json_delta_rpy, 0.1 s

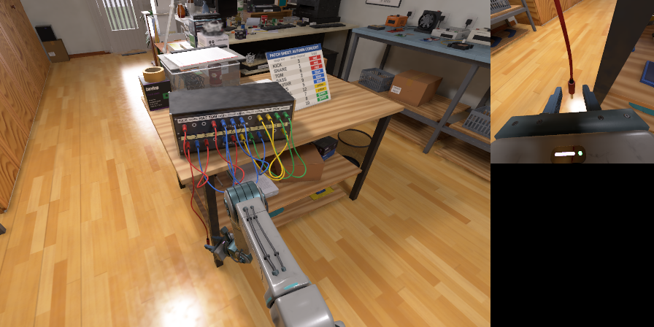R 636 169 369, 62 60 -51, 70 -71 1, 40. Base. Head -11 39. Camera 8 134 1315, 76 -15 -63, -19 -98 0

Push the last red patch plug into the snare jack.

{"arm": {"position": {"x": 3.0, "y": 3.2, "z": 0.0}, "rotation": {"roll": -0.2, "pitch": 0.3, "yaw": 0.0}}}
